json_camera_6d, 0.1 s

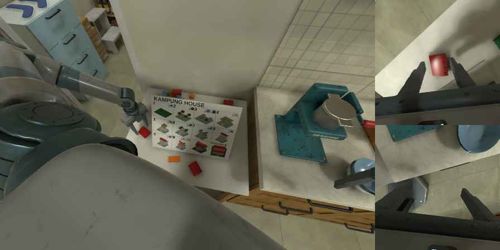R 516 212 442, 0 53 85, 83 48 -30, 128. L -265 20 881, 0 53 85, 66 -64 40, 64. Base. Head 34 58. Camera 799, 0 -53 -85
{"right": {"position": [0.516, 0.212, 0.442], "rotation": [0.563, -0.704, 0.434, 0.827, 0.478, -0.297], "gripper": 0.128}, "left": {"position": [-0.265, 0.020, 0.881], "rotation": [-0.750, -0.563, 0.347, 0.661, -0.637, 0.396], "gripper": 0.064}, "base": [0.000, 0.000, 0.000], "head": [0.595, 1.015]}

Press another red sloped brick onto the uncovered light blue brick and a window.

{"right": {"position": [0.516, 0.212, 0.443], "rotation": [0.563, -0.704, 0.434, 0.827, 0.478, -0.296], "gripper": 0.128}, "left": {"position": [-0.266, 0.028, 0.898], "rotation": [-0.750, -0.563, 0.347, 0.661, -0.637, 0.396], "gripper": 0.064}, "base": [0.000, 0.000, 0.000], "head": [0.595, 1.015]}
